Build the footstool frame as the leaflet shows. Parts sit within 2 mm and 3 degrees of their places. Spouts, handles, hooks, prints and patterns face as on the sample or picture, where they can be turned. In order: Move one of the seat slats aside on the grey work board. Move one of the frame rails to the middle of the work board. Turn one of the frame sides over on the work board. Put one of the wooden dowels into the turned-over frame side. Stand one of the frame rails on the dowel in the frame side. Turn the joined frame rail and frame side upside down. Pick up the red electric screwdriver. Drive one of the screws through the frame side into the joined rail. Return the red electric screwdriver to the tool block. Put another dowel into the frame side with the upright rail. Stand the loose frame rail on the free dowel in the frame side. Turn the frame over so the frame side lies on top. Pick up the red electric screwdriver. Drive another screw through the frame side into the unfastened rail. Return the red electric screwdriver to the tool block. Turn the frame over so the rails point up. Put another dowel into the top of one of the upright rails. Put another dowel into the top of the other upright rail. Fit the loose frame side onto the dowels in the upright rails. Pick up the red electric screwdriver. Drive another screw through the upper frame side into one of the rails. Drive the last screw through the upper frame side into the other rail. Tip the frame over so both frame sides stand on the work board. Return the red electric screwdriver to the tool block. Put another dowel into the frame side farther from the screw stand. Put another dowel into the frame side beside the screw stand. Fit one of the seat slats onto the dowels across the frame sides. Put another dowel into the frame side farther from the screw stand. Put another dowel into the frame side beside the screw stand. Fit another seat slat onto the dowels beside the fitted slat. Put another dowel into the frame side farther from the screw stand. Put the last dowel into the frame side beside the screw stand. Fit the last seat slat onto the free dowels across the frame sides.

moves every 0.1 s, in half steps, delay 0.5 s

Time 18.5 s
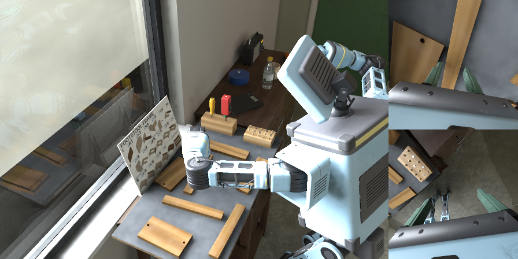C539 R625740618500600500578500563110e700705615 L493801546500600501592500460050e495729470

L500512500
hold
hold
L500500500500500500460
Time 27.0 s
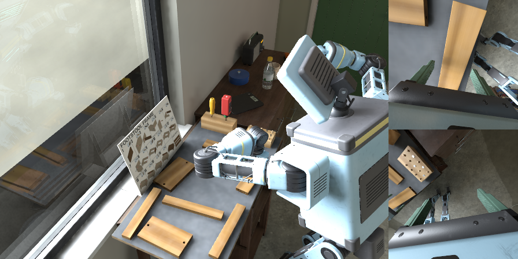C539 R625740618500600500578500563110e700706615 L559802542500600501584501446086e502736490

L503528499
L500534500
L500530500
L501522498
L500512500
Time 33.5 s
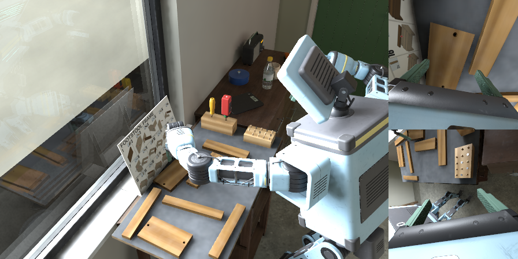C539 R610747611454580463513548587110e709719613 L469796547501600501581499441110e497729476

R467510486504482561500
R465512485506486561500
R465508485507490560500e479580489
R469508486505494553500e475592483
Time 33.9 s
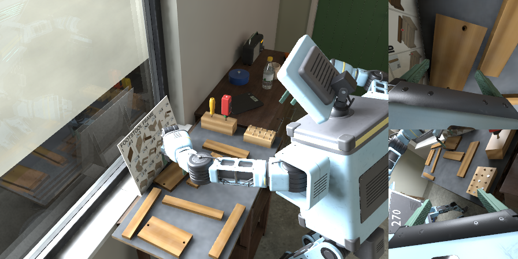C539 R603750608436556447472547584110e711726612 L465800547501600501581500441110e497731478

R473508486504496545500e472588479
R477506488503498532500e477564483
R481502488501500518500e483538488
R488500493e492518494
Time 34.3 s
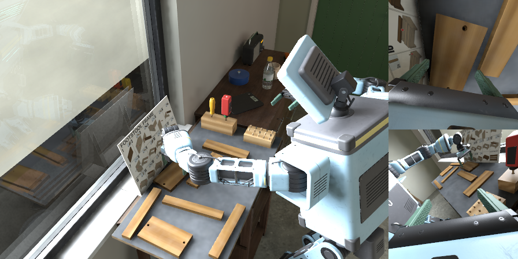C539 R595752605425525439444525579110e709737611 L465800547501600501581500441110e497731478

R497500497501500503500
hold
hold
L495510502495502496500
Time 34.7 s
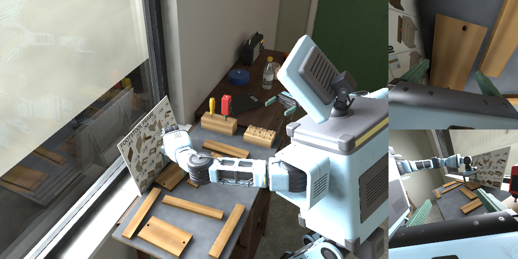C539 R589754602423502437437502577110e703754607 L465800547501600501581500441110e497731478

L491522505491502492500
L494528504492500492500
R499500502 L500524500
L502516496498500499500
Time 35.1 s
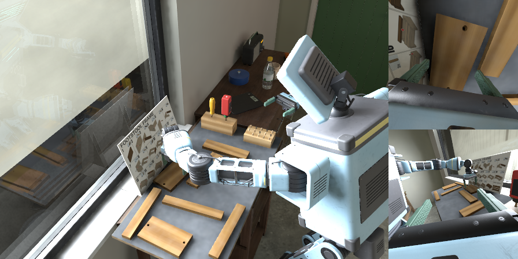C539 R588754601422499437437500578110e702757606 L465800547501600501581500441110e497731478

L503506497
L503502497
L503502497502500501500
L503504497503500503500e494492484
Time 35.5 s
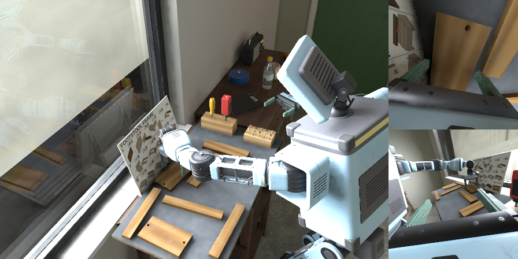C539 R588754601422499437437500578110e702756606 L463804547505600497580494440110e500733485

L501506498506500507500
L501512498506500507500
L500518500
hold
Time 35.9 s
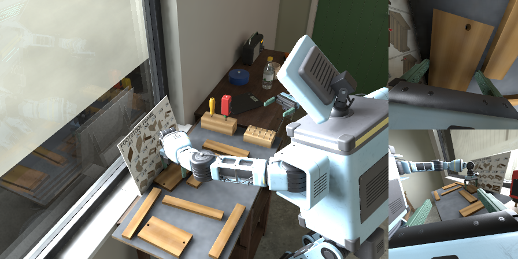C539 R588754601422499437437500578110e702756606 L464806547506600496580493440110e500734485

L500510500500500500460
L501508498500500500490
L501508498500500500490
L500508500500500500490
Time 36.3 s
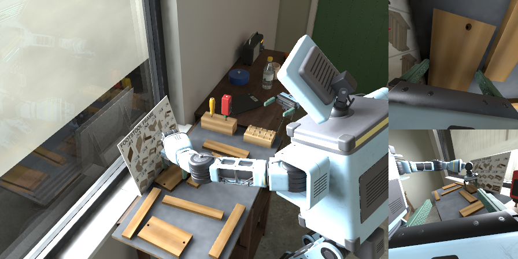C539 R588754601422499437437500578110e702756606 L464807546502600500580499440110e498733481

hold
hold
hold
hold
